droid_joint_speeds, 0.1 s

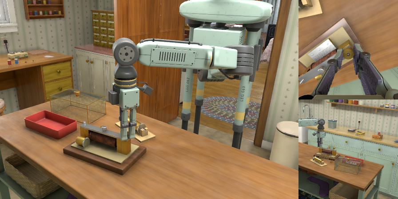R joints -31 109 87 83 -108 -95 -17, 779 -121 945, 0 0 -100, 59 80 0, 23. Torso joints 613. Base. Camera 1394 254 1331, -84 -41 -36, -44 90 2

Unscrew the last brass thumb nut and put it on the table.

[0.00, 0.07, 0.09, -0.01, -0.08, 0.06, -2.08, 0.90, 0.001, 0.000, 0.000, 0.00]
